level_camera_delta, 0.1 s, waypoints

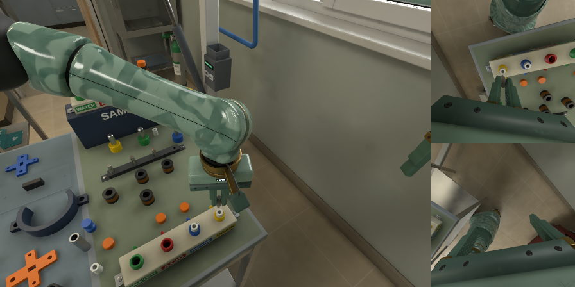R 397 286 220, 0 100 0, 100 0 -9, 110. L 7 404 234, -1 100 0, -100 -1 -7, 10. Base. Head 5 45. Camera 1364, 0 71 71, 100 0 0

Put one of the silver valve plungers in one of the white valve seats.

R500499500500499500500 L502508495500506499490 B500500500 E497501
